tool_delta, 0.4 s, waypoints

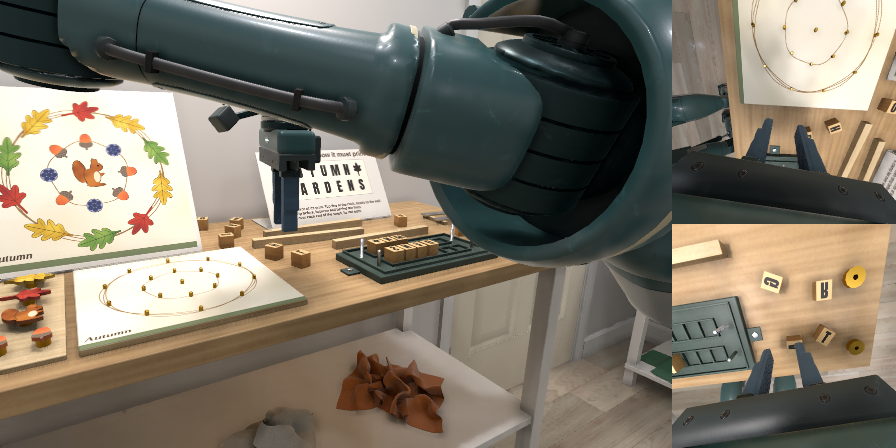R 306 179 775, 0 100 0, 81 0 59, 32. L -67 142 583, -1 100 0, -37 -1 93, 32. Base. Camera 234, 0 25 97, 100 -2 0

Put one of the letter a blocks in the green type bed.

R494514511500499515500 L500500500 B500500500
